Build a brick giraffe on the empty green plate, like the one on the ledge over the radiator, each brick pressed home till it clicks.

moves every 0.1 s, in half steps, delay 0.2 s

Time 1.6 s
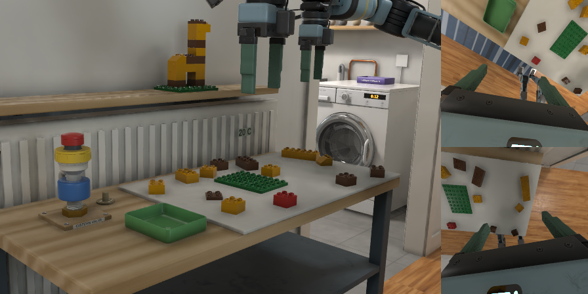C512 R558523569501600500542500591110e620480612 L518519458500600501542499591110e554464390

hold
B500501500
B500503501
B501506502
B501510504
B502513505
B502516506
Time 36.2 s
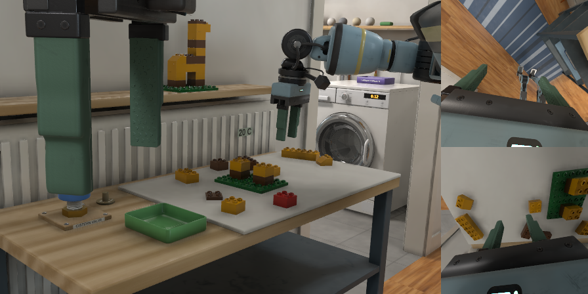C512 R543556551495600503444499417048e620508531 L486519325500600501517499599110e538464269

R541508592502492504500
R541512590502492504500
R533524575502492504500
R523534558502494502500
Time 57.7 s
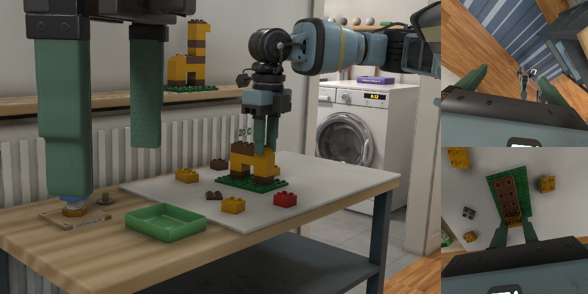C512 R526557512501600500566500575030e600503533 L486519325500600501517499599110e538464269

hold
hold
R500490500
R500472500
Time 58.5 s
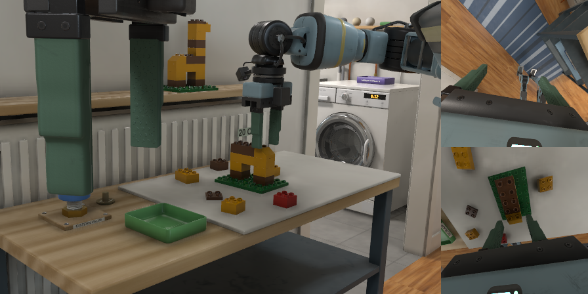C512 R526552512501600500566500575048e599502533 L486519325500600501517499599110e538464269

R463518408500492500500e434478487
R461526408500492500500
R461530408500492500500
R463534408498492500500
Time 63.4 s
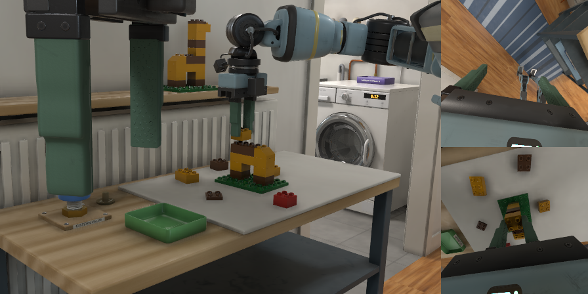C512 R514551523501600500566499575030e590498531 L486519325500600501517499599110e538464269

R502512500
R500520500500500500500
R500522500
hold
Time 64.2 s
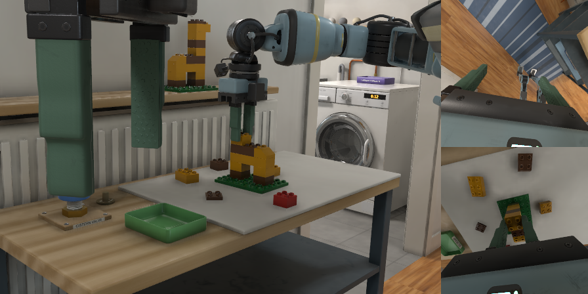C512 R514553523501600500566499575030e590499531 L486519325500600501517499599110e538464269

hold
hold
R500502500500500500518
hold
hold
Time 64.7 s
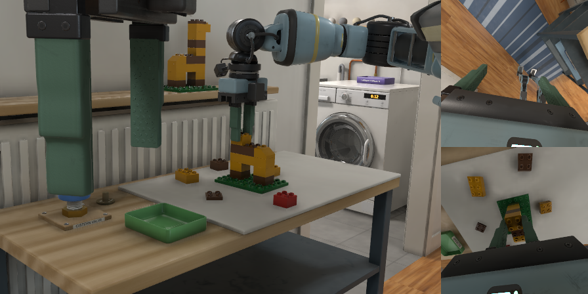C512 R514553523500600500566499575033e590499531 L486519325500600501517499599110e538464269

hold
R500496500
R500482500
R500468504
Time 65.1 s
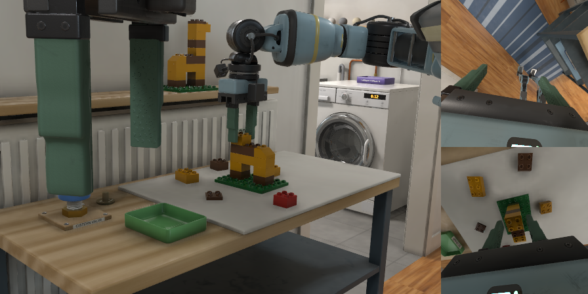C512 R514553523501600500566499575048e590499531 L486519325500600501517499599110e538464269

R492462519502504502500
R484468536502510504500
R474498557504512504500
R468532572505514506500
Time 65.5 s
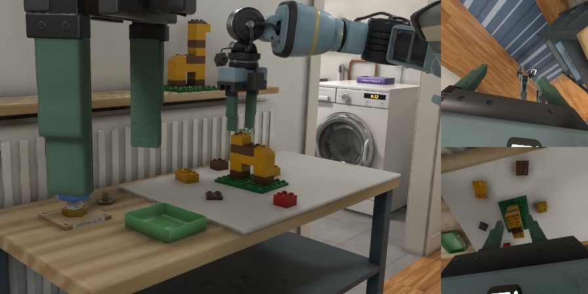C512 R512546527499600501569500573048e589498531 L486519325500600501517499599110e538464269

R466554576505516506500
R470560572507516505500
R474562557507514505500
R482558540505512506500
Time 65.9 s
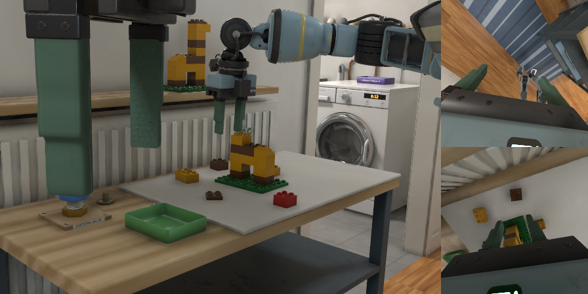C512 R505555542496600505576500565048e584500530 L486519325500600501517499599110e538464269

R489548523504508504500
R495536511
R498520502502502502500e498498500
hold
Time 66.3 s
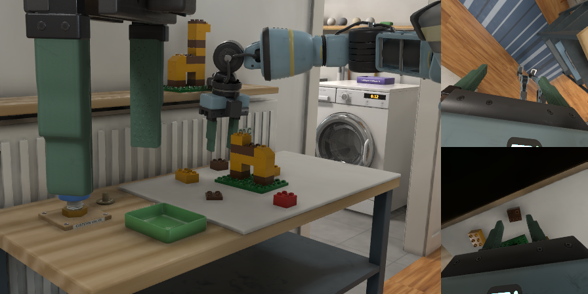C512 R503565548494600508580500560048e581502529 L486519325500600501517499599110e538464269

hold
hold
R500516500
R500530500498500500500
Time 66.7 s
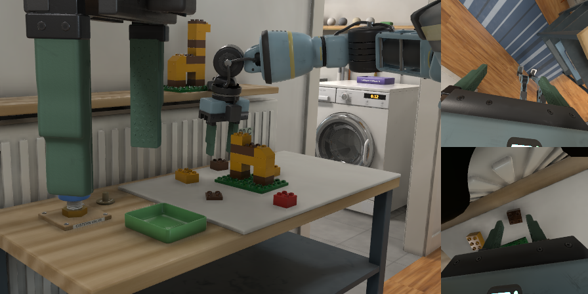C512 R503566548494599509581500559048e581502529 L486519325500600501517499599110e538464269

R500534500
R498528502
R498516502
R500506500
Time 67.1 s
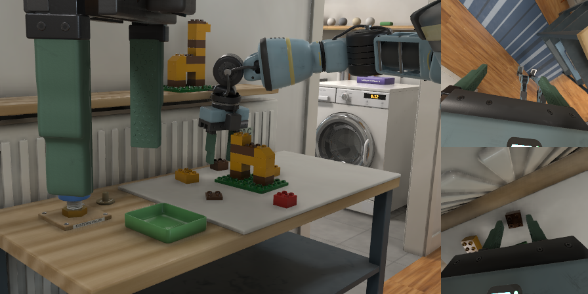C512 R503573549494599508581500559048e580504529 L486519325500600501517499599110e538464269

hold
hold
R500500500500500500460
R500500500500500500460
R500500500500500500460
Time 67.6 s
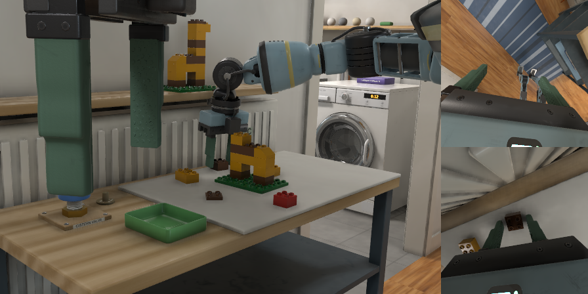C512 R503573549494599508581500559048e580504529 L486519325500600501517499599110e538464269

R500500500500500500468
R500496500
R500480500
R502460500500498500500
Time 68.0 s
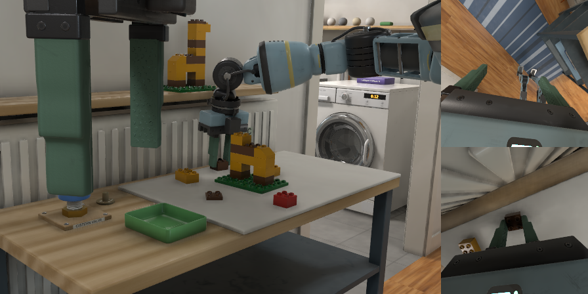C512 R503573549494599508581500559030e580504529 L486519325500600501517499599110e538464269

R504438496500494500500
R505420487500490498500
R514412468502486498500
R522418449502486498500
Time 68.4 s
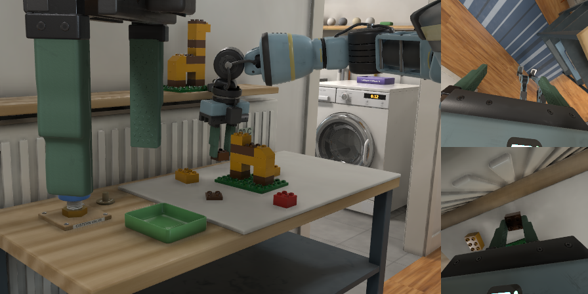C512 R503563548493599508579500562030e582501530 L486519325500600501517499599110e538464269

R530432430500486498500
R533444420500486500500
R535462421500486500500
R530478432498488498500e520494502
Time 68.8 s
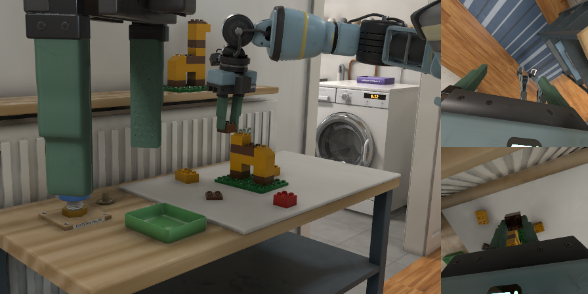C512 R508546536493599508571499570030e590498531 L486519325500600501517499599110e538464269

R519500454e510494501
R507516475498496498500
R503516492
R502508498500500500500
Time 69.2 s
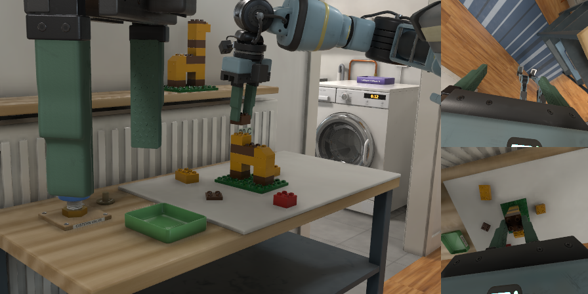C512 R513542524493599508567499575030e593497532 L486519325500600501517499599110e538464269

hold
hold
R500510502
R500520502
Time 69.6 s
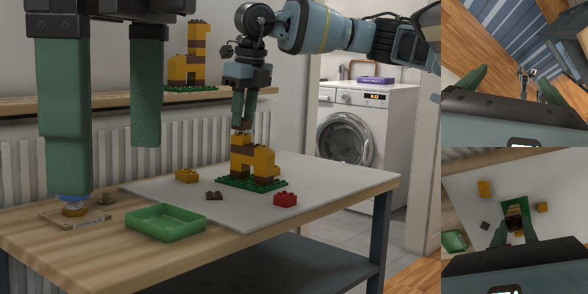C512 R514544522493600507566499575030e593498532 L486519325500600501517499599110e538464269

R500516502
R500508500
R500512500
R500520500
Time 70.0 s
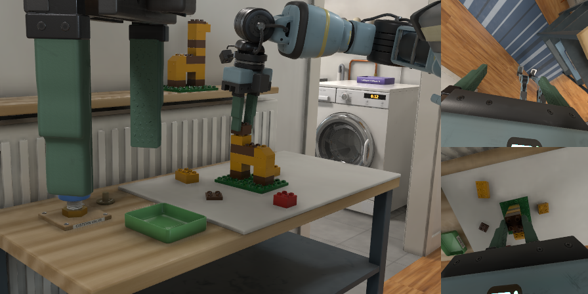C512 R514547523493600507566499575030e593499532 L486519325500600501517499599110e538464269

R500522500
hold
R500512500
R500504500
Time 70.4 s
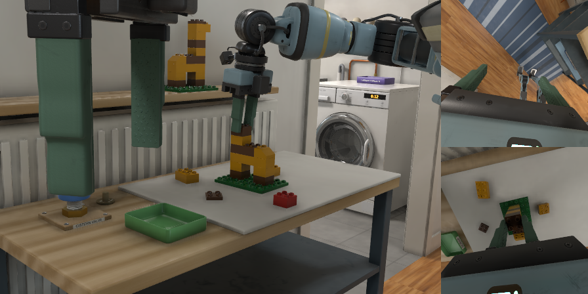C512 R514548523492599507566500575030e594499532 L486519325500600501517499599110e538464269

R500502500
hold
hold
R500502500500500500518
hold
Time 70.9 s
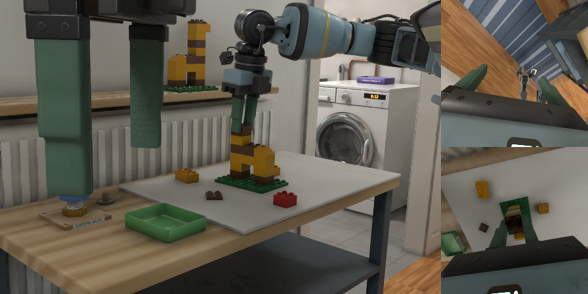C512 R514548523493599507566499575030e593499532 L486519325500600501517499599110e538464269

hold
hold
R500490500
R500472500
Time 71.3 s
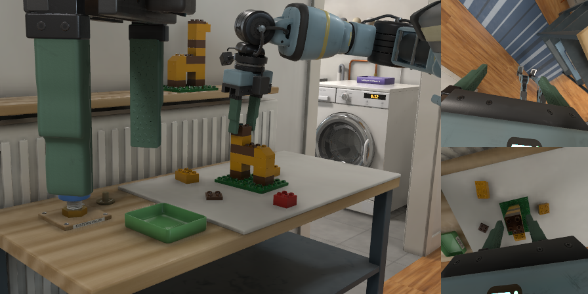C512 R514548523493599507566499575048e594499532 L486519325500600501517499599110e538464269

R507454505
R520442514498500498500
R542452531498500496500
R562474549498500496500
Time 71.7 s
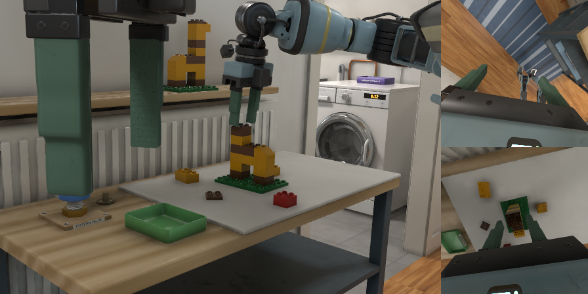C512 R515541524493600507566499575048e595498532 L486519325500600501517499599110e538464269

R571508556495500494500
R564544549495498494500
R544574533496498496500
R522592518496500496500
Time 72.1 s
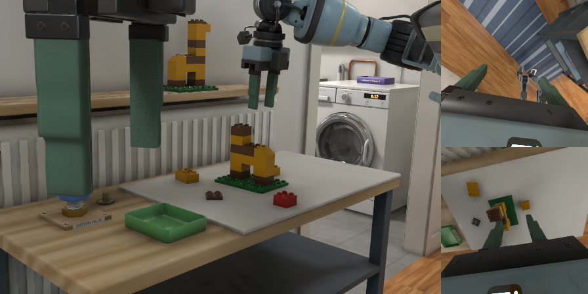C512 R528538534496600504566500575048e606502533 L486519325500600501517499599110e538464269

R507592505498500496500
R502584502498500496500
R502566500498498496500
R500548500
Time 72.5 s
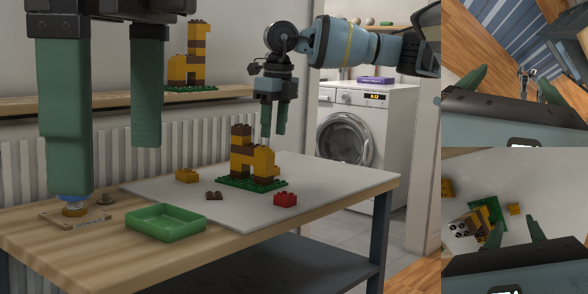C512 R532555537498600501565500576048e610505533 L486519325500600501517499599110e538464269

R498528498
hold
hold
hold
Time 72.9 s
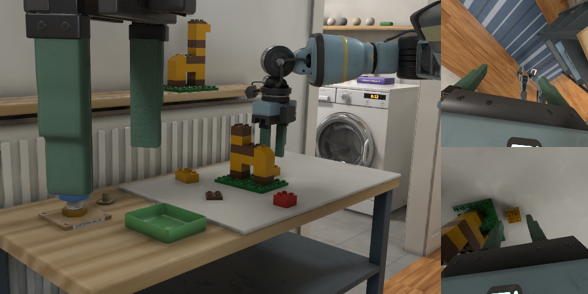C512 R532566537500600500565500576048e609506533 L486519325500600501517499599110e538464269

R500514500
R498530500
R498534500498500500500
R498528500
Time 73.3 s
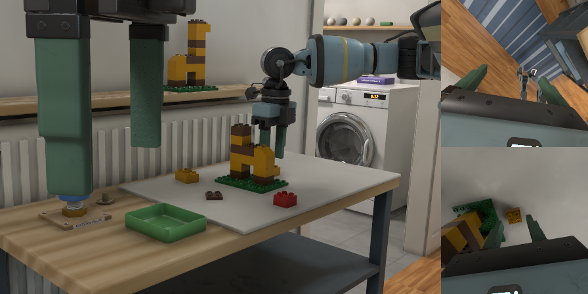C512 R532567537500600500565500576048e609506533 L486519325500600501517499599110e538464269

R500516500
hold
hold
R500500500500500500460
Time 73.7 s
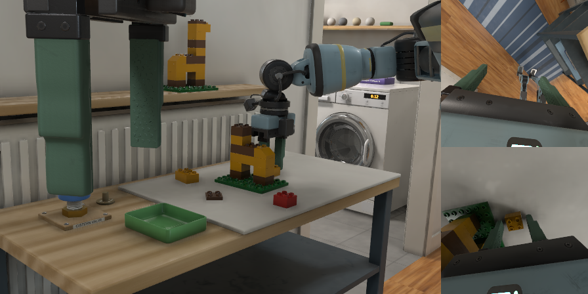C512 R532573537500600499565500576048e608506533 L486519325500600501517499599110e538464269

R500500500500500500460
R500500500500500500460
R500500500500500500466
R500498500
